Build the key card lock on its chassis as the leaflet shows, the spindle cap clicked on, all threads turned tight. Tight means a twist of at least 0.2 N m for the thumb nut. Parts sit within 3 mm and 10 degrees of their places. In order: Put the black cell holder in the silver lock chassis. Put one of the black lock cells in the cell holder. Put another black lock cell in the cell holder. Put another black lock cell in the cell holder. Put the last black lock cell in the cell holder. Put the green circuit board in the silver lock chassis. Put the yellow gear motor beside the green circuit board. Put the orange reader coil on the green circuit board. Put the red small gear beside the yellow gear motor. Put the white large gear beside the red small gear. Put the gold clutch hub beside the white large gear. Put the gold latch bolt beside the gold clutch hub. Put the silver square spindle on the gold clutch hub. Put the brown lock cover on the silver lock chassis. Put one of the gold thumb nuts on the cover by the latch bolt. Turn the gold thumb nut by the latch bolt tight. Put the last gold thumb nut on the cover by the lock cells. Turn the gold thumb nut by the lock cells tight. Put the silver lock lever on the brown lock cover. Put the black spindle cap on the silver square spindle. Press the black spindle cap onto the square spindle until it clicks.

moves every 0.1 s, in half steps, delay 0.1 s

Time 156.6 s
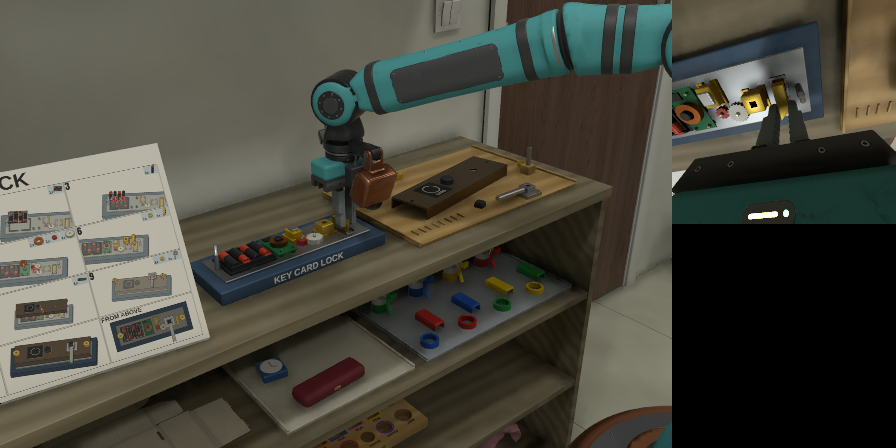C526 R498636535500600500581500559013

R502498501500500500509
hold
R500498503
hold
R498498503
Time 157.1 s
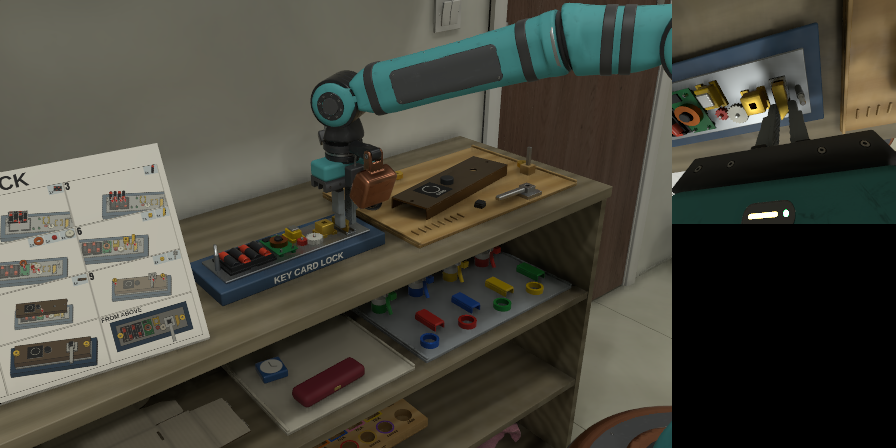C526 R498636535500600500581500559014

R499500502
hold
R502500501
R502500501
hold
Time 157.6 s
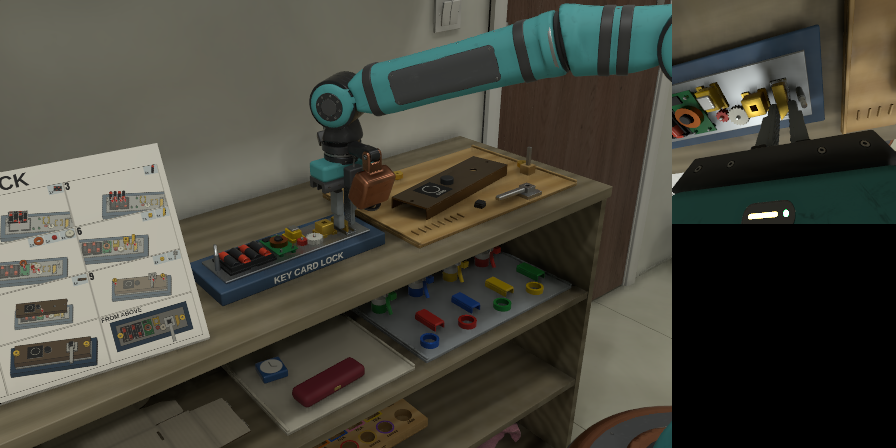C526 R498636535500600500581500559014

hold
hold
R502498501500500500510
R502498501500500500507
hold
hold
